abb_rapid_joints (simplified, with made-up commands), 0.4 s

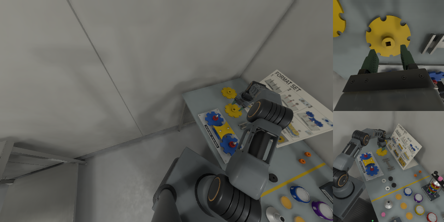R joints -1 66 55 1 59 27, 666 15 919, 0 1 -100, -44 -90 -1, 55. Torso joints 588. Base. Camera -3 204 1600, 43 28 -86, 55 -84 0
MoveAbsJ [-1.3,65.5,55.4,0.5,59.1,27.2], v10, fine, tool0;
g_MoveTo 55.1;
Set_torso [587.6];
Set_base [0.0,0.0,0.0];

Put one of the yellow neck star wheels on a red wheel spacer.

MoveAbsJ [-1.3,70.9,52.1,0.5,57.1,27.7], v100, fine, tool0;
